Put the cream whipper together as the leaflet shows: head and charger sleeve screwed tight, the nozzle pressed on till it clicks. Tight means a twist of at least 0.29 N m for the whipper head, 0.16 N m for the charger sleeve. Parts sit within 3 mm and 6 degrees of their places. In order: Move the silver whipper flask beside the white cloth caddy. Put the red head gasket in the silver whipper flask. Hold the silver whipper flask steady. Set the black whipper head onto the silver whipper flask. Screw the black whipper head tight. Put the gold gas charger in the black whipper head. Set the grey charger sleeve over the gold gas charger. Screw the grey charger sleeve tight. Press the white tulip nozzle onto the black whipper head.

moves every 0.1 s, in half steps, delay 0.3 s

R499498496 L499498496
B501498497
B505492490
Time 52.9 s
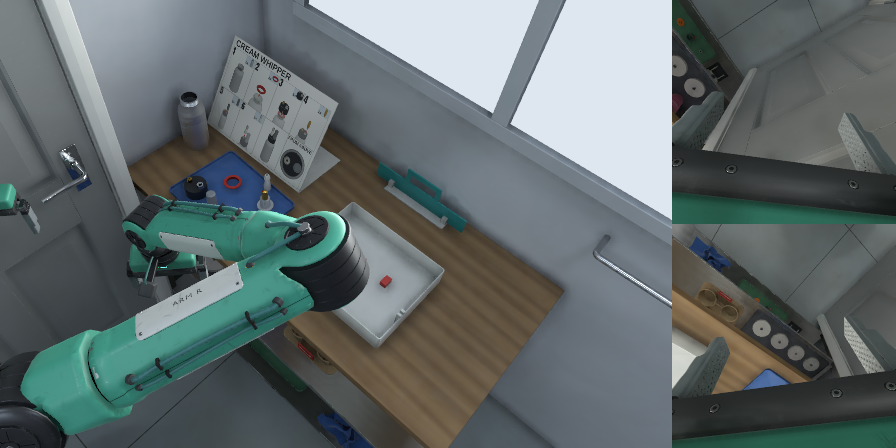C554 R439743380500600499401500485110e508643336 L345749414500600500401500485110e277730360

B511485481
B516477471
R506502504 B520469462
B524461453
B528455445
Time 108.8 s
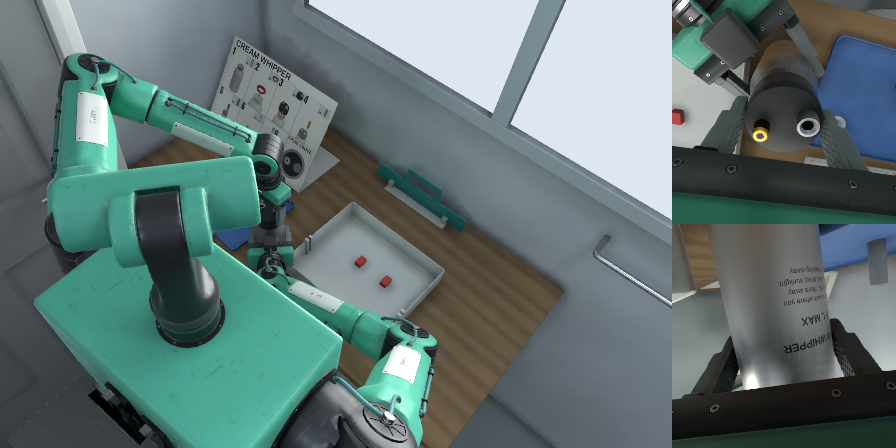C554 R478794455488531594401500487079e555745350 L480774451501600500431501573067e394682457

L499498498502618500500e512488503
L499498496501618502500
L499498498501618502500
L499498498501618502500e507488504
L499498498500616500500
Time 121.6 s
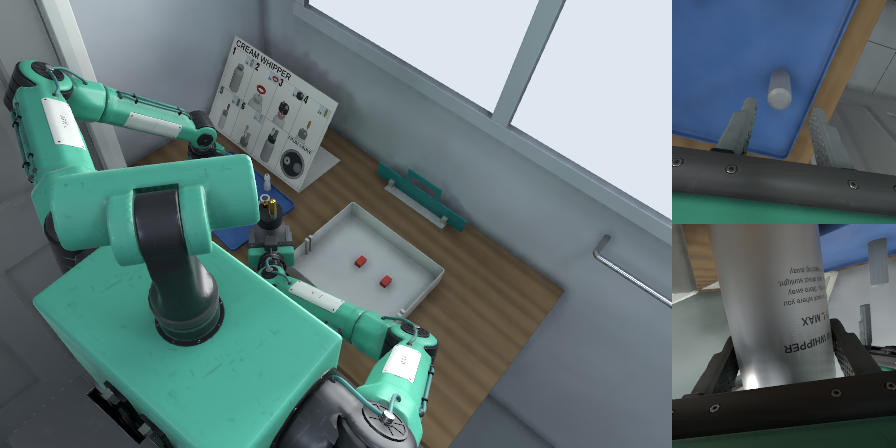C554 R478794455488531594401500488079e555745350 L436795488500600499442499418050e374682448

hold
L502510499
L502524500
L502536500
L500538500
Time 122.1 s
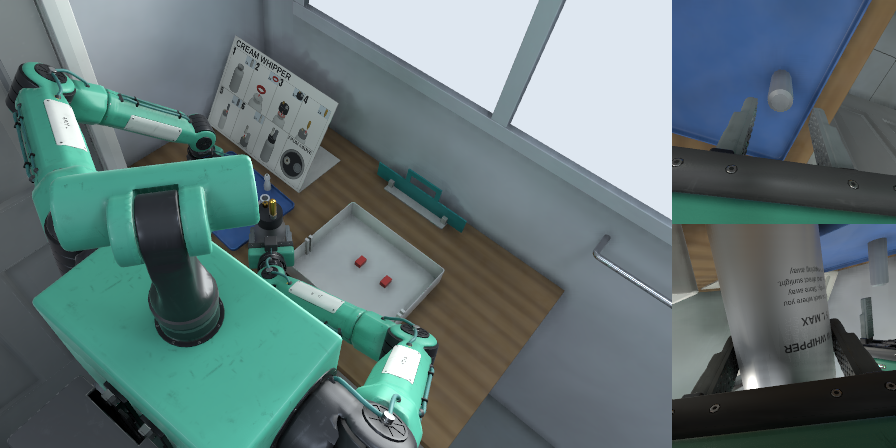C554 R478794455488531594401500488079e555745350 L436797489500600500446500416050e374683448

L500532498
L500522498
hold
L501500496
hold
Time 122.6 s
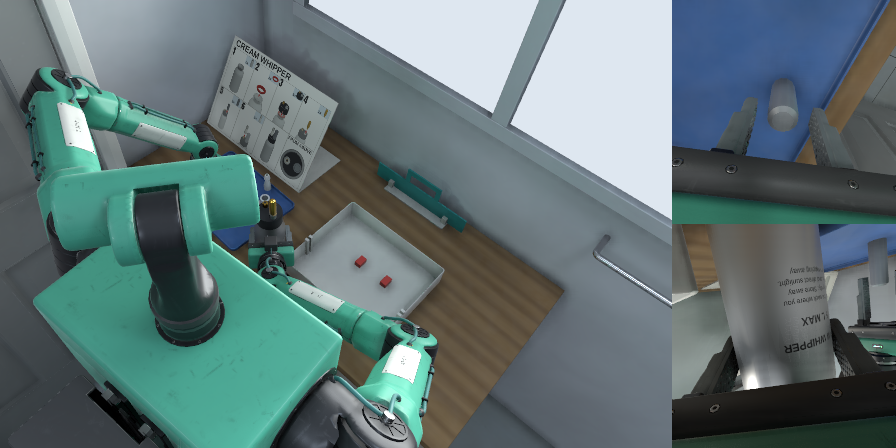C554 R478794455488531594401500488079e555745350 L436805489500600500446500416050e379687450

hold
L500498498500500500460
L500498498500500500460
L501498496500500500460
L501496496500500500473
L500494498
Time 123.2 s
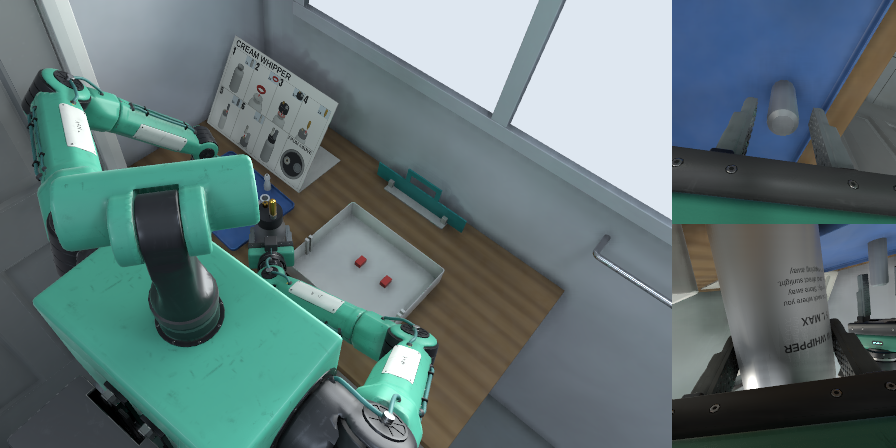C554 R478794455488531594401500488079e555745350 L436807489500600500446500416050e379688450

L500482498
L501464496
L509438490
L517418482
L535404468500502502500
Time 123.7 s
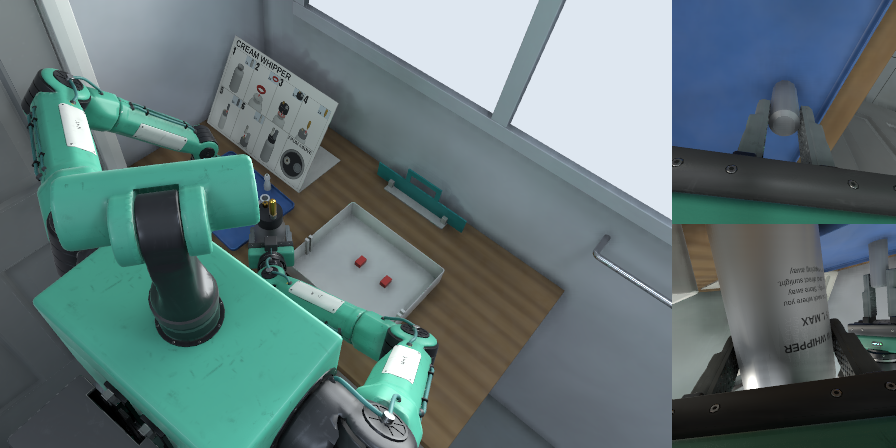C554 R478794455488531594401500488079e555745350 L436806489500600500446500416027e379687450

L551400455500504502500e485466494
L559400447500504500500e494468499
L562402443498504500500e501472502
L564402444e509476506
L564404442500504500500e518476509
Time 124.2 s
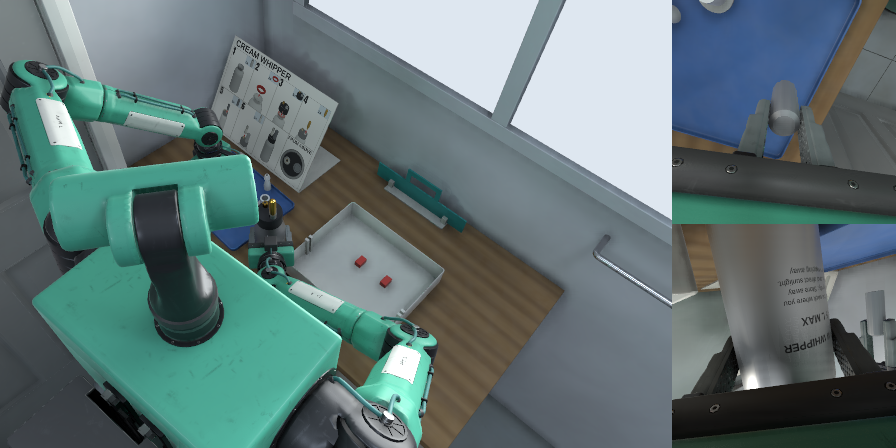C554 R478794456488531594401500488079e555745350 L443785483500600500444500417027e372680447

L567404440500504500500
L567406440500504500500
L567408440498504500500
L569412439
L569416439500504500500e556464522
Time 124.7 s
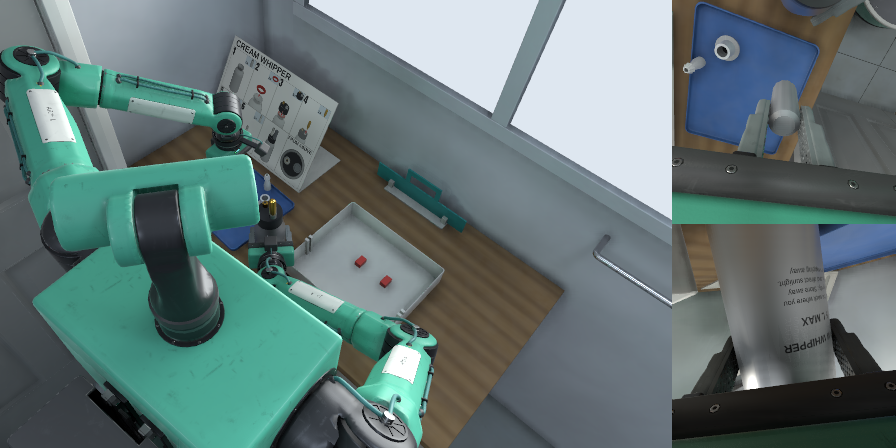C554 R478794456488531594401500488079e555745350 L459760469500600501442501419027e374673448

L565428440
L551458453500502500500
L533486467
L515500481
hold
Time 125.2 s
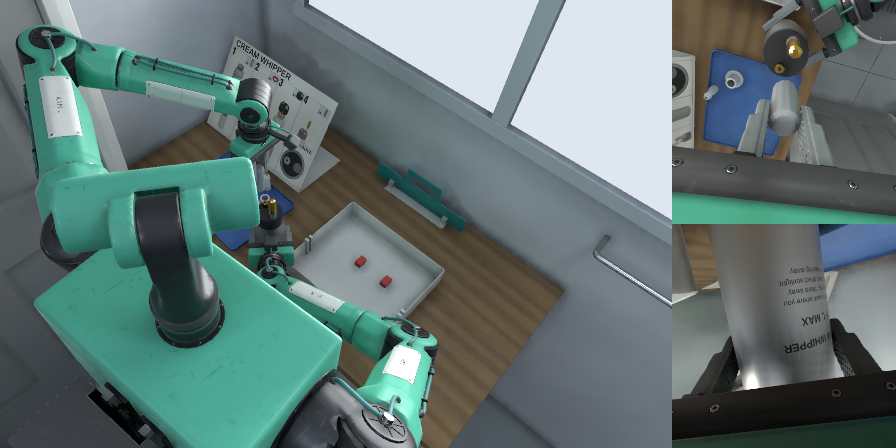C554 R478794456488531594401500488079e555746350 L475740455500600501439501421027e385665453

L501498496
hold
L503500497
L510506492
L516514487
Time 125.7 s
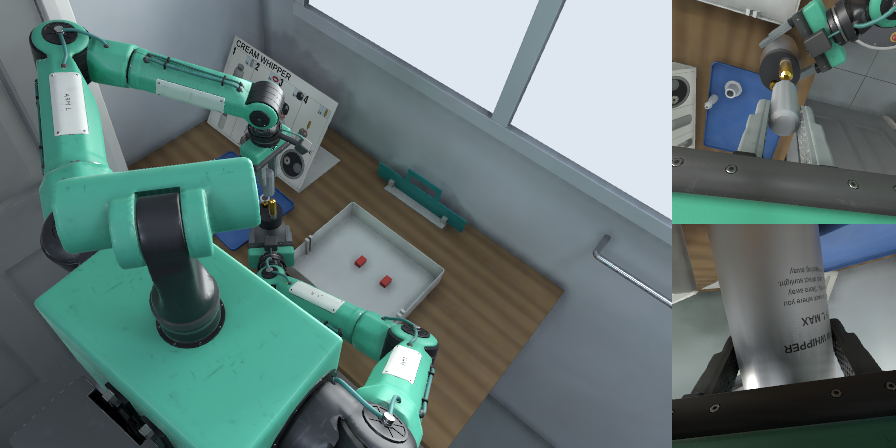C554 R478794455488531594401500488079e555745350 L481736449500600500439500421027e389664455

L511524488
L504532493
L501538496
L500538498
L499538496
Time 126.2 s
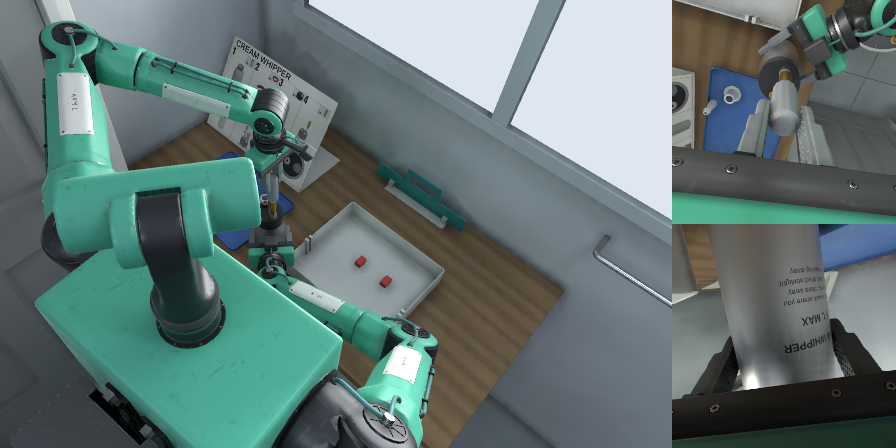C554 R478794455488531594401500488079e555745350 L483741448500600500439500421027e392665456

L501536496e509512504
L499536496e509508504
L500534498
L499528496
L501518496
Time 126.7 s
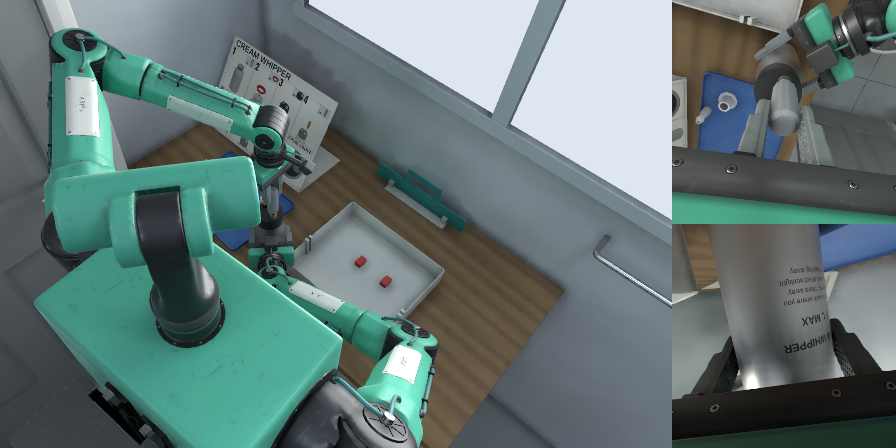C554 R478794456488531594401500488079e555745350 L483751448500600500439500421027e394669457

hold
hold
L500502498
hold
L500502498500504500500
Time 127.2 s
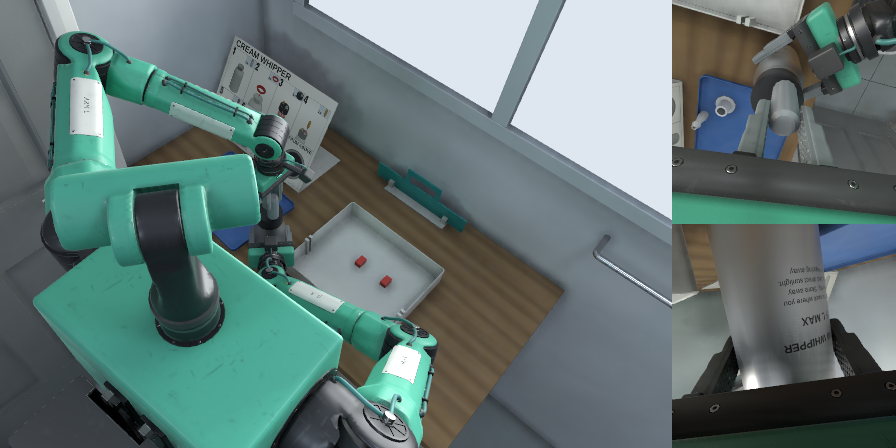C554 R478794456488531594401500488079e555745350 L483756448500600500439500421027e395671457

L500502498500524500500
L500502498500550500500
L500502498500580500500e504494501
L499502498500604500500
L499502496500616502500
L499502498500618502500e506498501
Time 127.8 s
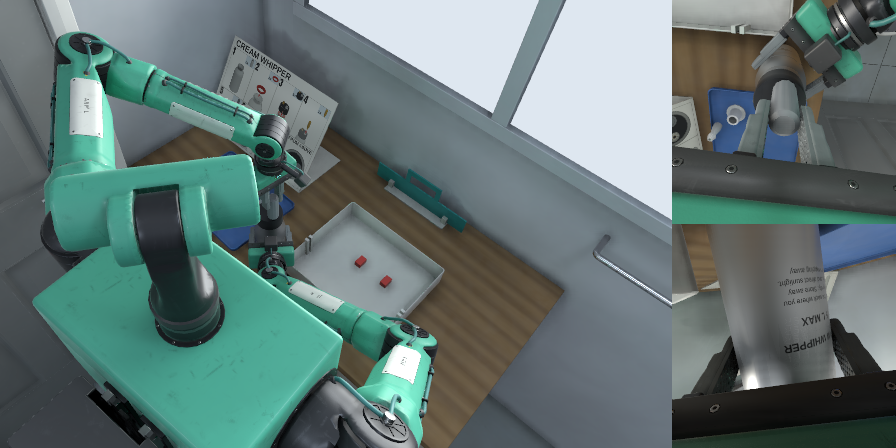C554 R478794456488531594401500488079e554745350 L483756448500600500421500438027e395671457

L499502498500618502500
L499502498502618500500e504494501
L497502497502618500500
L499502498501620502500
L499502498501618502500e510492502
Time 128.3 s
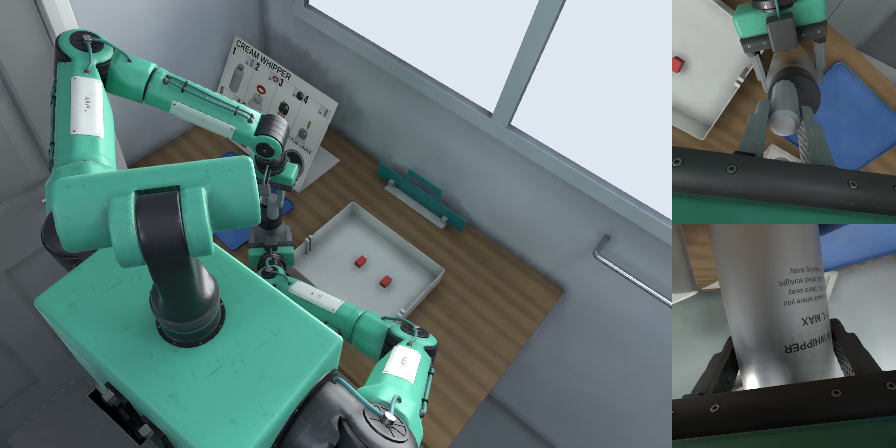C554 R478794456488531594401500488079e555745350 L483756448501600500407501536027e396670457

L499502498501618502500
L496502499502618500500
L496500499502618500500e508496500
L496500499502618500500
L498502500504620501500
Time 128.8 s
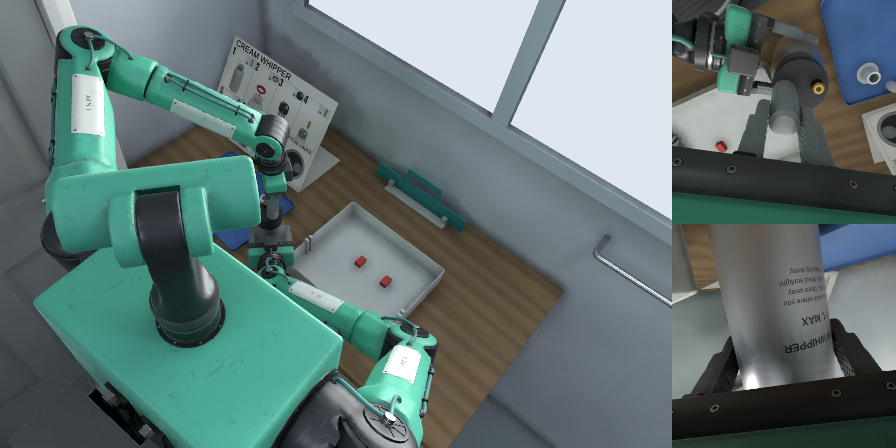C554 R478794456488531594401500488079e555745350 L483756448501600499487501599027e397668458

L498502500504620501500e506496501
L498502500502618500500
L498500500502618500500e506492501
L498500500502618500500
L500500500502618500500
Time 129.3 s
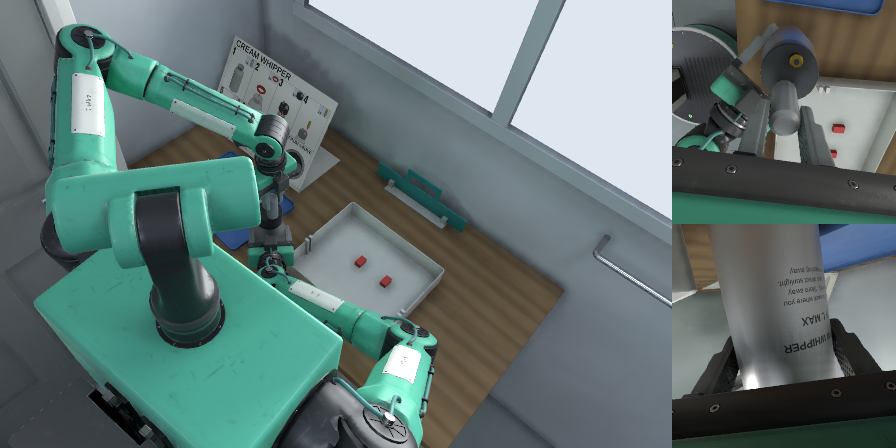C554 R478794456488531594401500488079e555745350 L483756447500600499581500559027e397667458

L500500500502618500500e504496501
L500500500502620499500
L500500500502620499500e508494500
L500500500502618499500
L500500500502614499500
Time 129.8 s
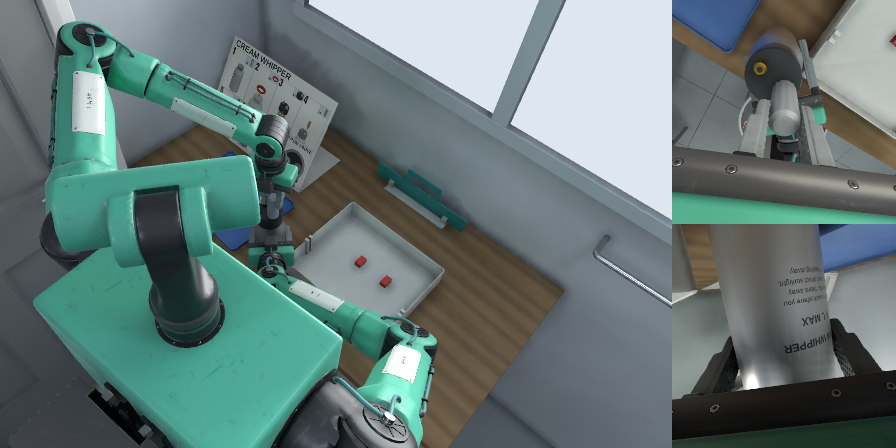C554 R478794456488531594401500488079e555745350 L483757447500600499595500468027e398666458

L500500500502596499500e506498500
L502500500500572500500
L502500499500540500500
L500500498500516498500
hold
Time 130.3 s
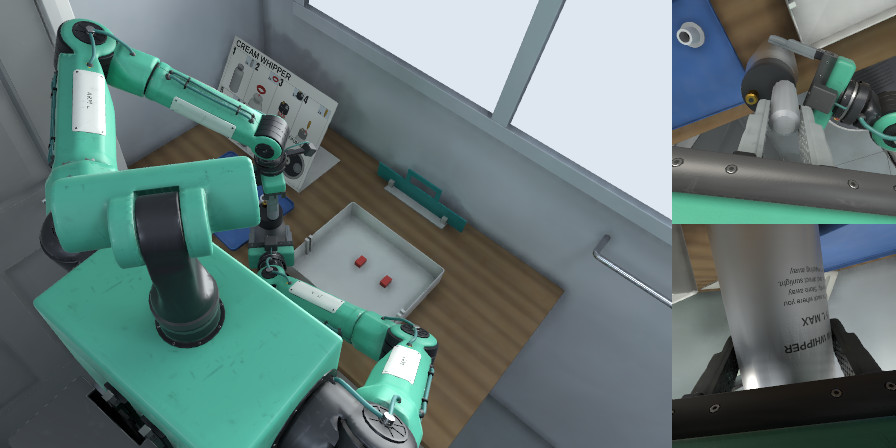C554 R478794456488531594401500488079e555745350 L483757448500600500517500402027e398664458

hold
L500498498500500500500
hold
hold
hold
L500498498502476500511
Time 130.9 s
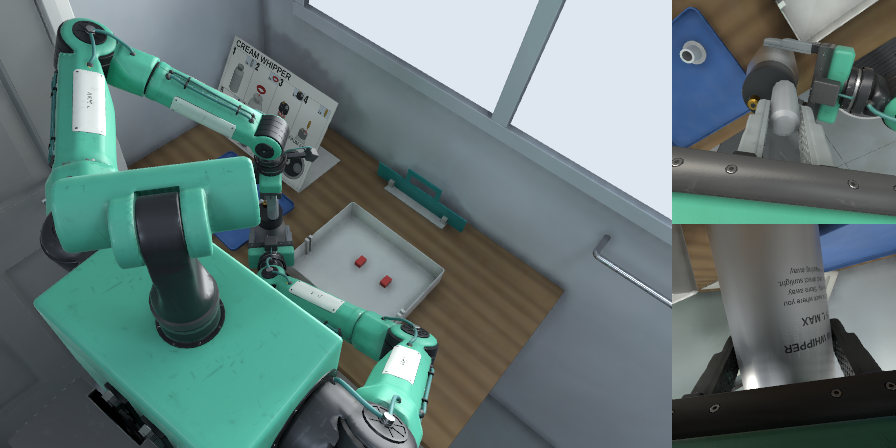C554 R478794456488531594401500488079e555745350 L483757448500600500505500400027e398664458

L502500499502450500500
L502500499500420500500
L501498496500396500500e502504500
L499498496500384500500
L501498496500382500500e504502501
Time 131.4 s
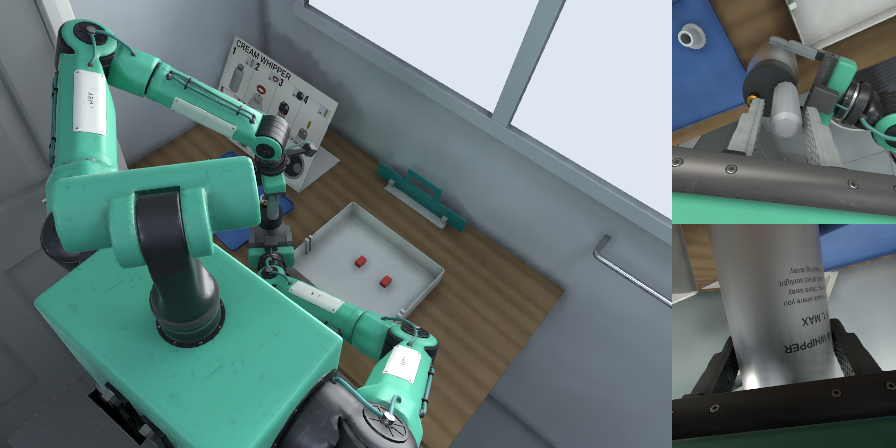C554 R478794456488531594401500488079e555745350 L483757448500600500529500404038e398665458

L500498498500382500500
L501498496502382500500
L499498496502382500500e502502500
L499498496500382500500
L500496498500382500500
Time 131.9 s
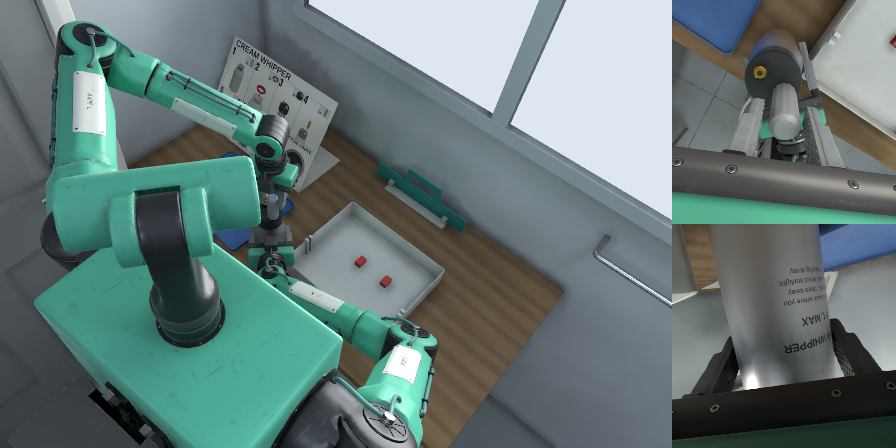C554 R478794456488531594401500488079e555745350 L483757448500600499598500478038e398666458

L499498498500382500500e502504500
L501498496500382500500
L501498496500384500500
L501498496500382500500e502508500
L500498498500382500500
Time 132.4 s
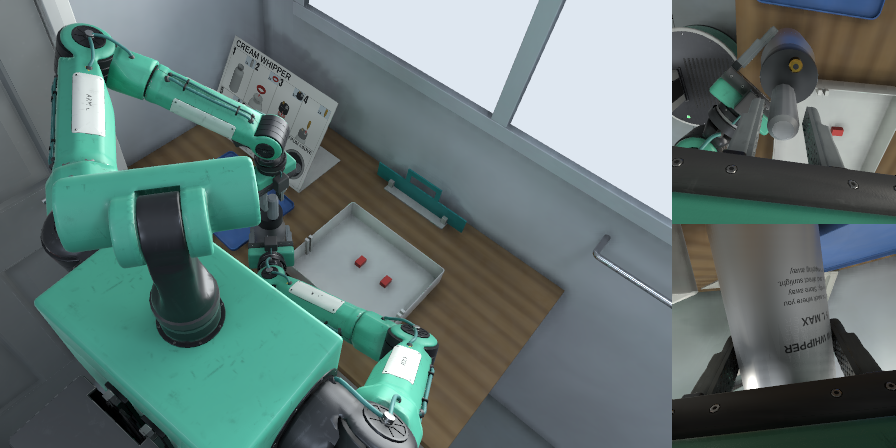C554 R478794456488531594401500488079e555745350 L483757448500600500566500575038e397667458

L501498496500382500500e502506500
L499498496500382500500
L499498496500382500500e502500500
L499498498500382500500
L500498498500384500500
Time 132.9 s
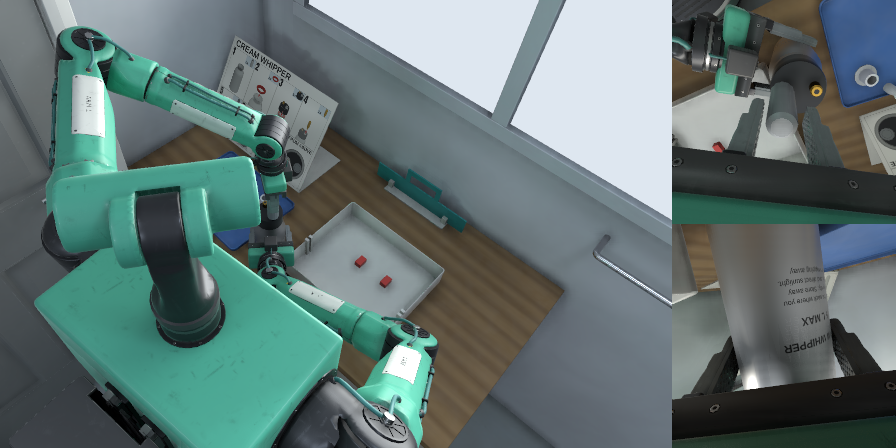C554 R478794456488531594401500488079e555745350 L483757448500600500465500594038e397668458

L500498498500386500500e502506500
L500498498500404500500
L501498496500430500500
L501498496500462500500
L501498496
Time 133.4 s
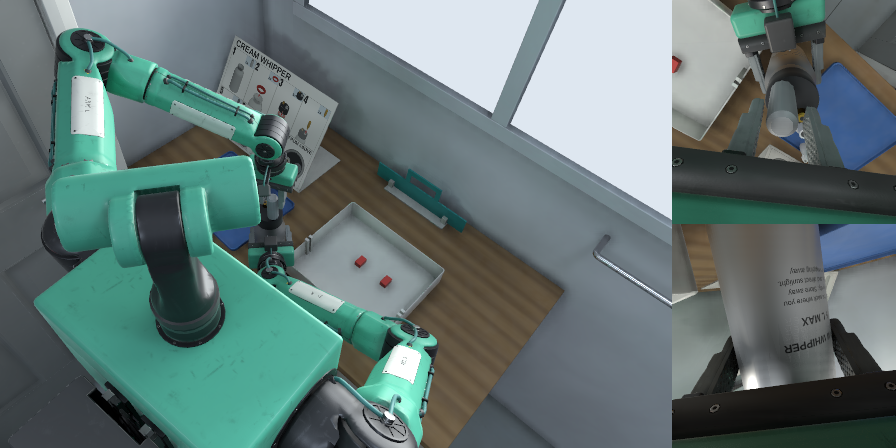C554 R478794456488531594401500488079e555745350 L483757448500600500401500517038e396669458

L501498496502498500500
hold
hold
L499498498500524500462
L499498498500550500500
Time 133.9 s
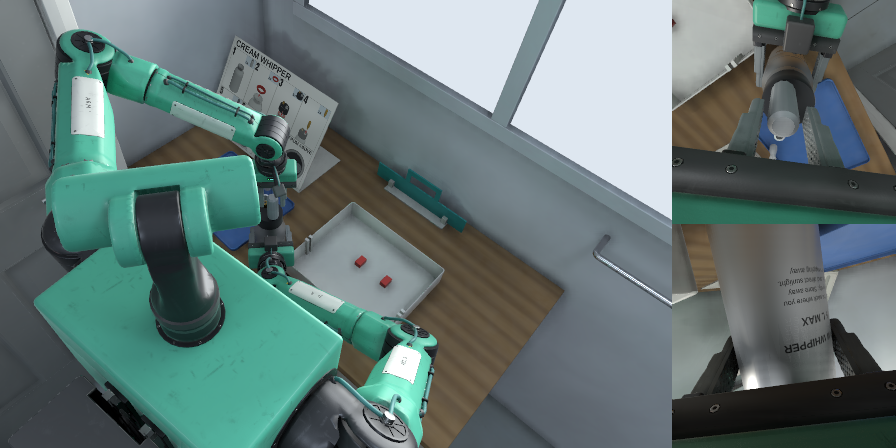C554 R478794456488531594401500488079e555745350 L483757448500600500400500492038e396670458

L500498498500582500500e504492501
L501498496500604500500
L501498496500614500500
L499498496500618500500e502494500
L499498498500618500500
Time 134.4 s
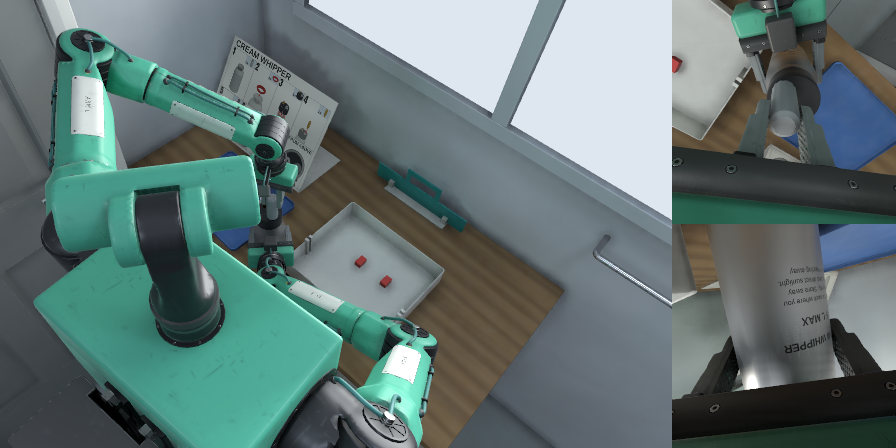C554 R478794456488531594401500488079e555745350 L483757448500600500406500535026e396669458

L499498498500618502500
L499498498501618502500e506494501
L499498498501618502500
L499498498501618502500
L499498498501618502500e506496501
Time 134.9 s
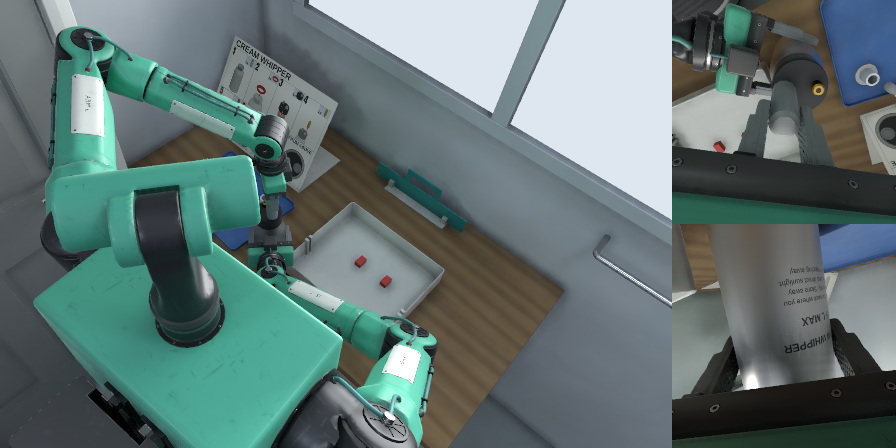C554 R478794456488531594401500488079e555745350 L483757448501600500486500599026e396668458

L499498498502618500500
L500498498502618500500e504492501
L500498500501618502500
L500498500501618502500
L500498500500616500500e508494500
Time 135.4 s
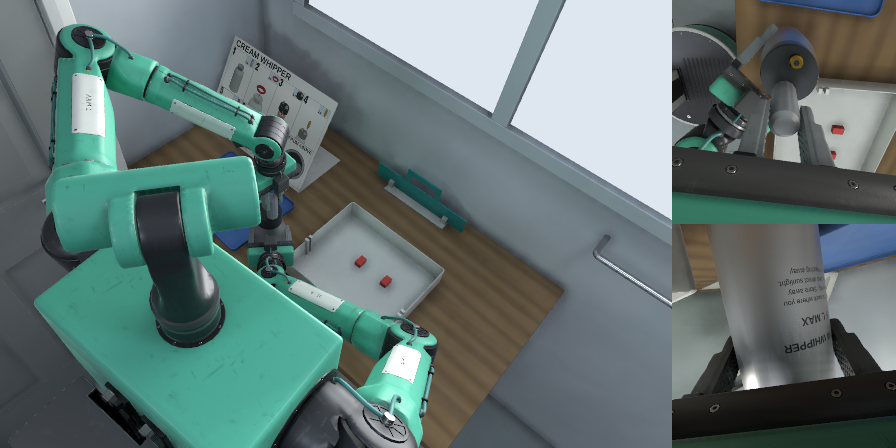C554 R478794456488531594401500488079e555745350 L483757448501600500580500559026e397667458

L499498498500618500500
L500498498502618500500
L500498498502618500500e506496501
L500498498502618500500
L500498498502614500500
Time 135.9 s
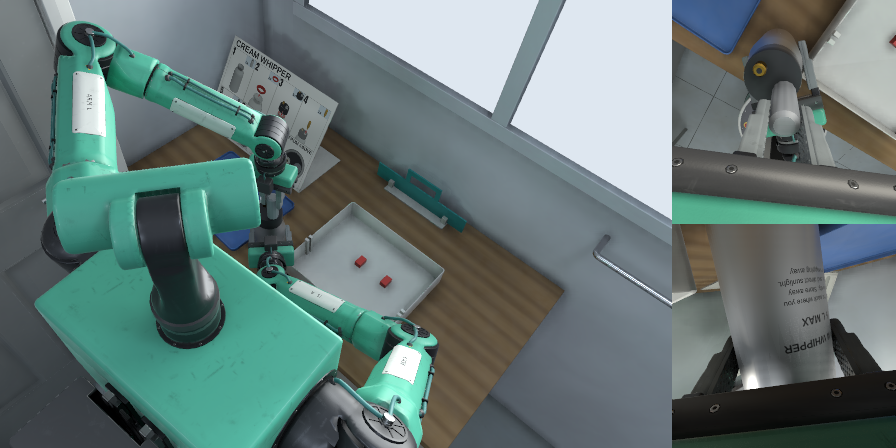C554 R478794456488531594401500488079e555745350 L483757448501600500591499458026e398666458

L500498498502596500500e510496501
L500498498502570500500
L500498498502540500500
hold
hold
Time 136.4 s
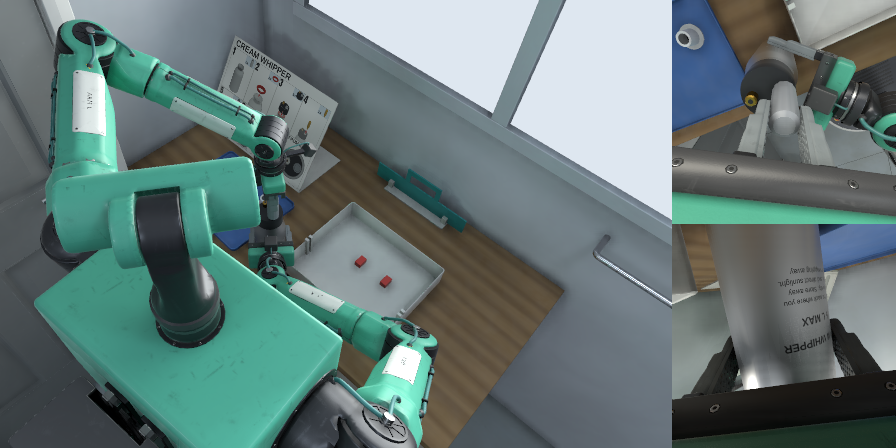C554 R478794456488531594401499488079e555745350 L483757448501600499517499401026e398665458

hold
L500498498501476502512
L500498498501448502500
L500498498502420500500e506502501
L500498498500398500500
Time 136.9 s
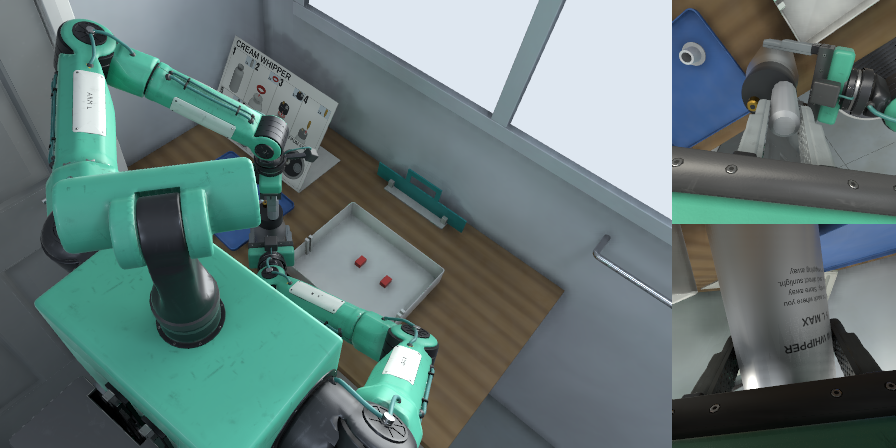C554 R478794456488531594401499488079e555746350 L483757448501600499505499400026e398665457

L501498496500386500500e504500501
L499498496500384500500
L501496496502384500500
L500498498502384500500e498506501
L501498496500384500500
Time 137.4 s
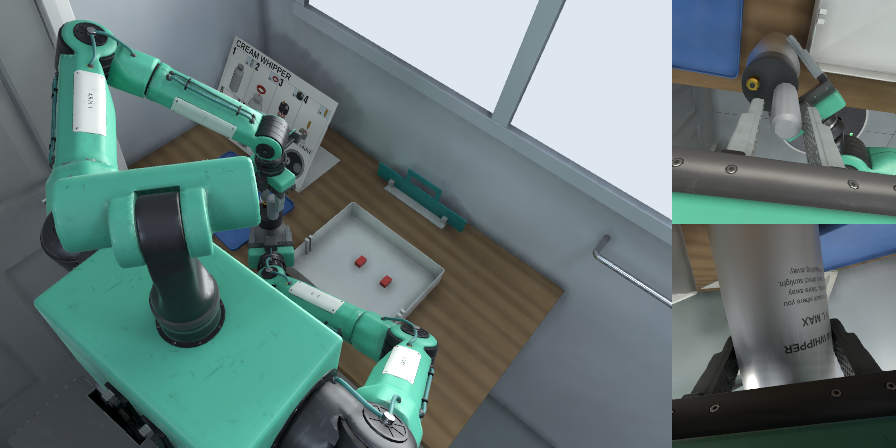C554 R478794456488530595401500488079e555745350 L483757448500600499579500439038e398665458

L499498496500384500500e502504500
L499498496500384500500
L500498498500384500500e502504500
L500498498500384500500
L501498496500384500500e504502501
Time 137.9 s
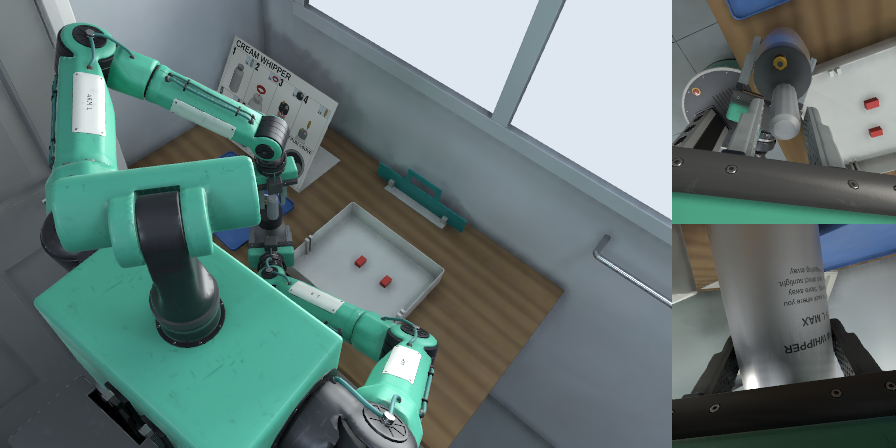C554 R478794456488530595401500488079e555745350 L483757448500600500596500529038e397667458

L501498496500384500500
L501498496500384500500
L500498498500384500500e502504500
L499498498500386500500
L501496496500386500500
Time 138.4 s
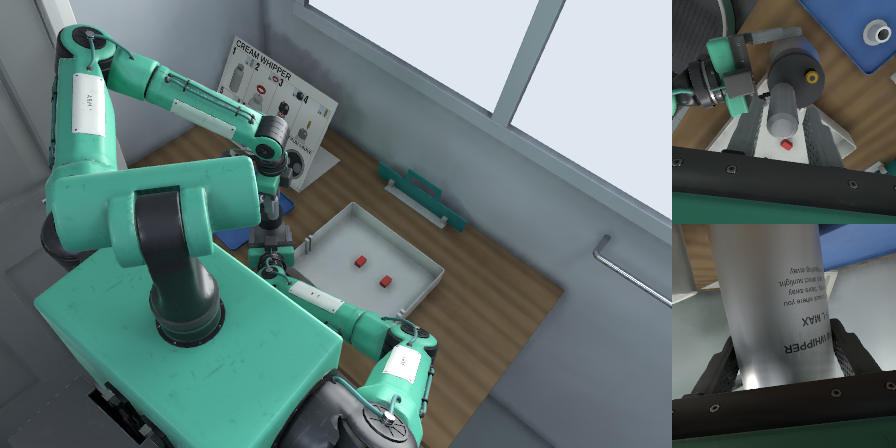C554 R478794456488530595401500488079e555745350 L483757448500600500511500599038e397667458

L499498496500384500500e500508500
L500498498500384500500
L501498496500388500500
L501498496500406500500e504500501
L499498496500430500500
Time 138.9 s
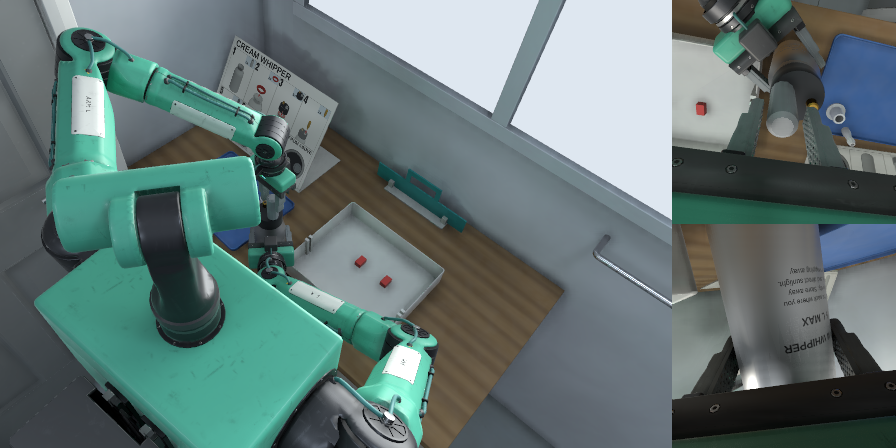C554 R478794456488530595401500488079e555745350 L483757448500600500419500559038e396669458

L500498498502460500500
hold
hold
hold
L501498496500524500462
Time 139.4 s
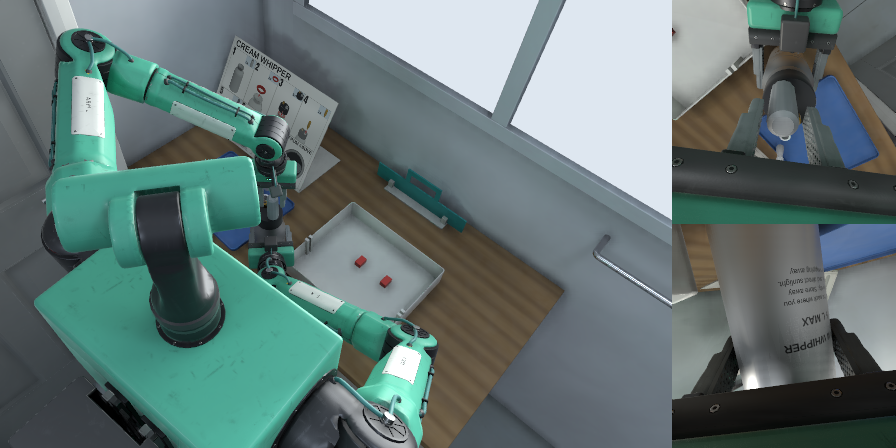C554 R478794456488530595401500488079e555745350 L483757448500600500400500499038e396670458

L501498496500550500500
L501498496500580500500
L499498496500604500500e502494500
L499498496500614500500
L499498498500616500500
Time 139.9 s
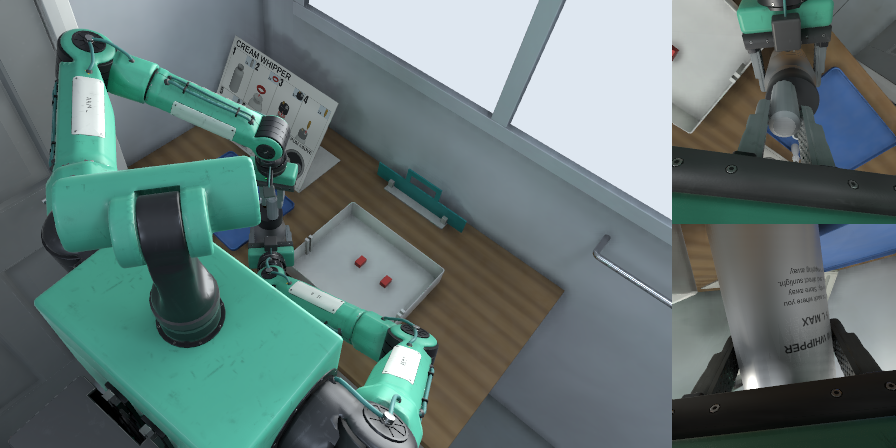C554 R478794456488530595401500488079e555745350 L483757448500600500403500523027e397670458

L499498498500616502500e504496501
L499498498500616502500
L499498496501616502500e506494501
L499498498501616502500
L499498498500616502500e506494501
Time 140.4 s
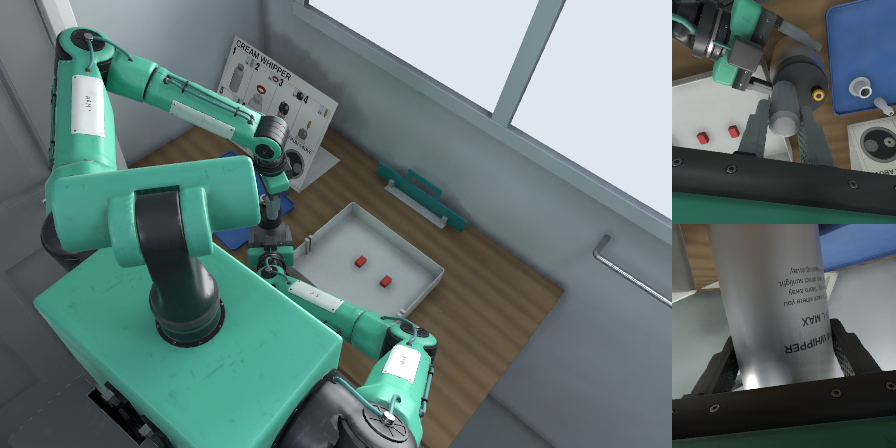C554 R478794456488531594401500488079e555745350 L483757448501600500470500595026e396669458

L499498498500616502500
L499498498502616500500e510492501
L500498498502616500500
L500498498501616502500
L500498500501616502500e508494502
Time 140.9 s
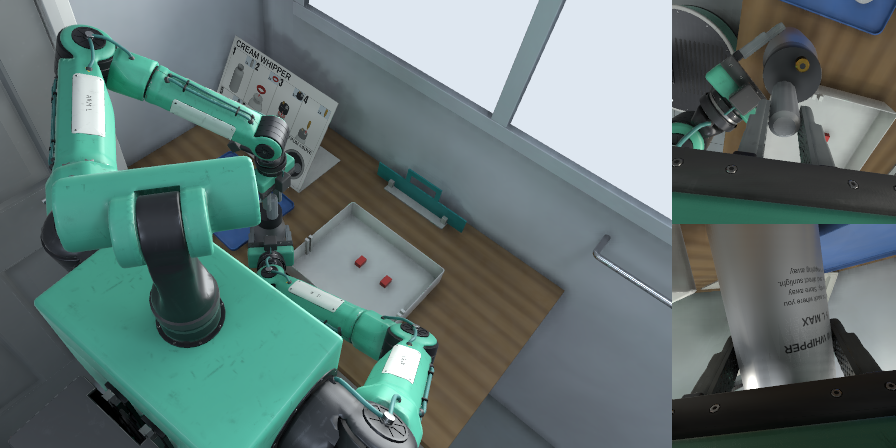C554 R478794456488531594401500488079e555745350 L483757448500600499561500580026e397668458

L498498500502616500500
L498498500502616500500
L500498498502616500500e506494501
L500498498502616500500
L500498498501616502500
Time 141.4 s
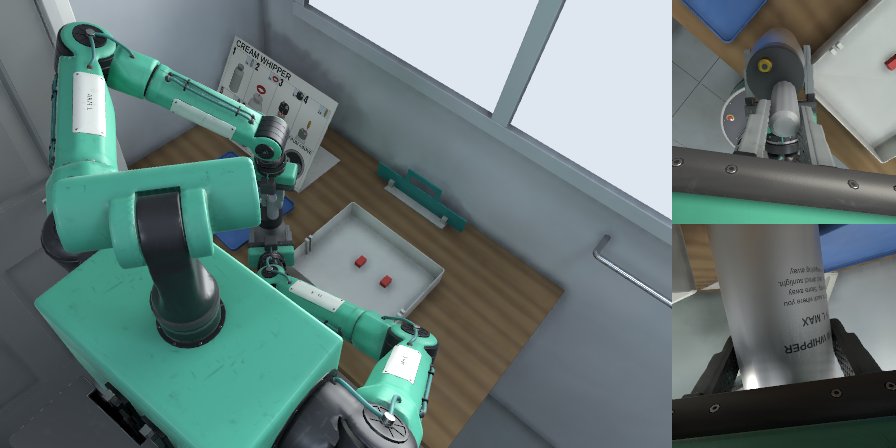C554 R478794456488531594401500488079e555745350 L483757448501600499597499476026e397666458

L500498498502612500500e510494501
L500498500502594500500
L500498498502570500500
L500498498502538500500
L500498498502514500500
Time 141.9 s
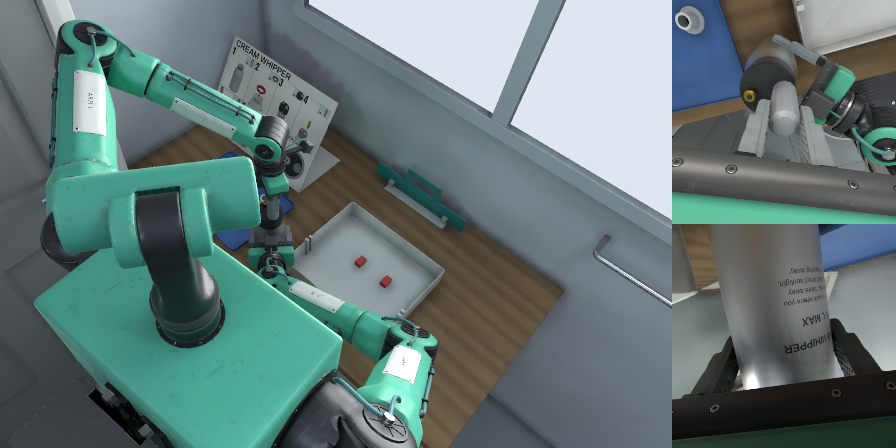C554 R478794456488531594401499488079e555745350 L483757448500600499538499407026e398665458

hold
hold
L500498498502476500512
L500498498502448500500
L500498498502416500500e506500501
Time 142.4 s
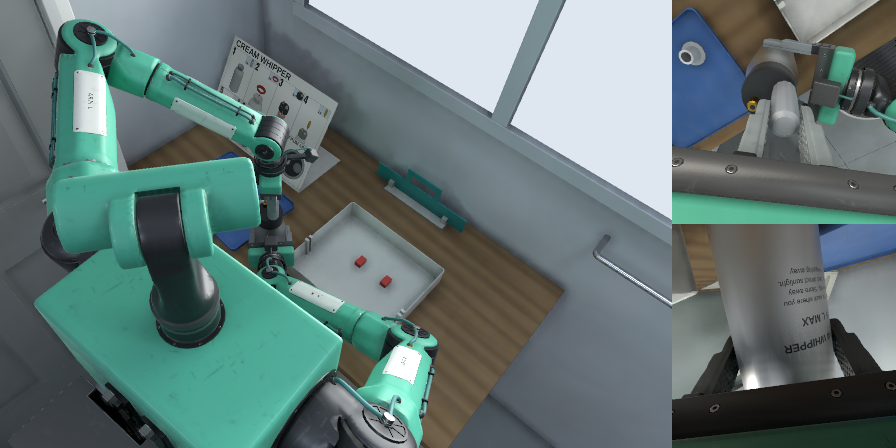C554 R478794456488531594401499488079e555745350 L483758448500600499505499400026e398665458

L500498498500392500500
L501496496500380500500e504502501
L499498496500378500500
L501498496500378500500e504502501
L501498496500376500500
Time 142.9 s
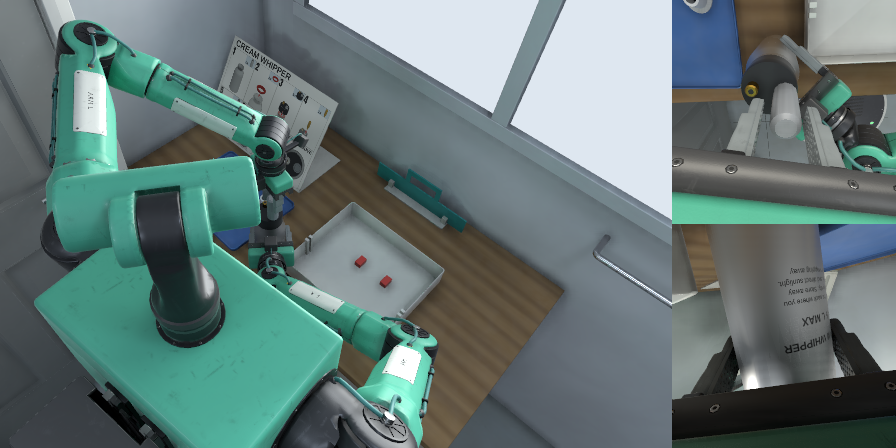C554 R478794456488530595401500488079e555745350 L483758448500600500566500425038e398665458

L501498496500376500500
L499498496500378500500e500506500
L499498498500378500500
L500496498500378500500
L500498498500376500500e502508500
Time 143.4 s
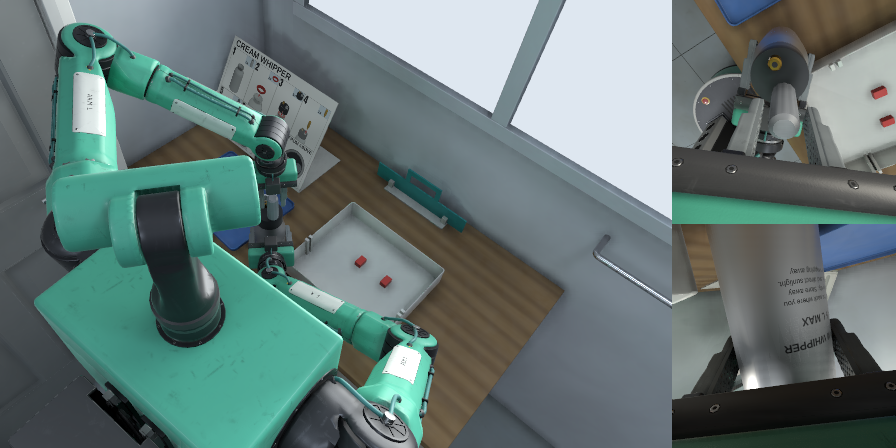C554 R478794456488530595401500488079e555745350 L483758448500600500596500527038e397667458

L501498496500376500500
L501498496500376500500e504502501
L501498496500378500500
L500498498500378500500
L499500498500378500500e502506500
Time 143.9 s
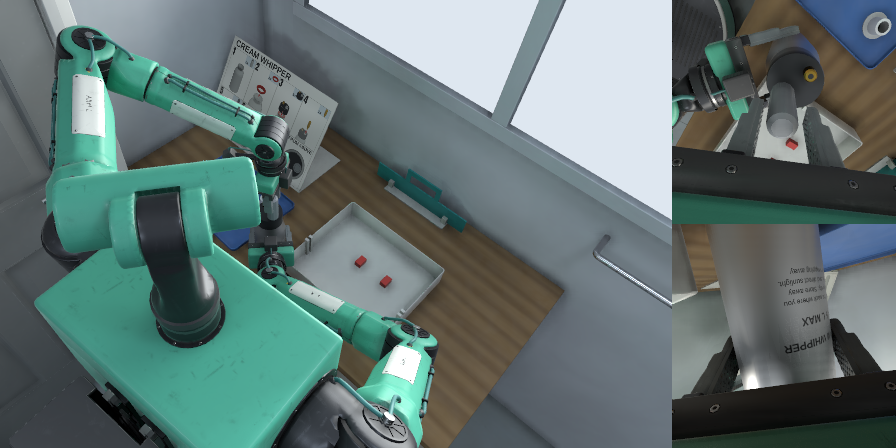C554 R478794456488530594401500488079e555745350 L483757448500600500517500599038e397668458

L499498498500378500500
L501496496500380500500
L501498496500396500500e502504500
L501498496500420500500
L501498496500454500500
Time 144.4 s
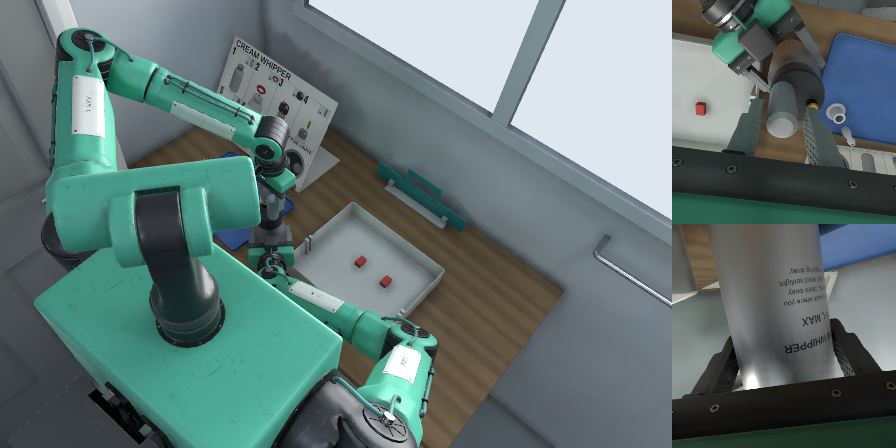C554 R478794456488531594401500488079e555745350 L483757448500600500419500559038e397669458

hold
hold
hold
L500498498500524500462
L500498498500550500500
